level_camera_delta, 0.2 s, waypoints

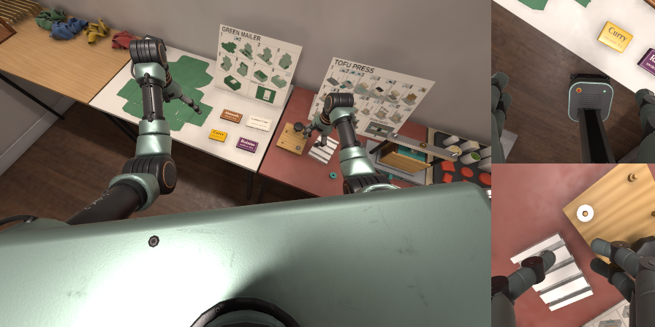R 299 727 427, -5 100 -2, -50 -1 86, 36, tips 0 -27 145, 12 26 146, -12 26 147. L -252 567 451, 0 100 0, 99 0 11, 126, tips 0 75 145, 12 -74 147, -12 -74 147. Base. Camera 832, 0 92 39, 100 0 0

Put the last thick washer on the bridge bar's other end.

R464517497501495498500t500500500i500500500m500500500 L499500500500500500500 B500500500
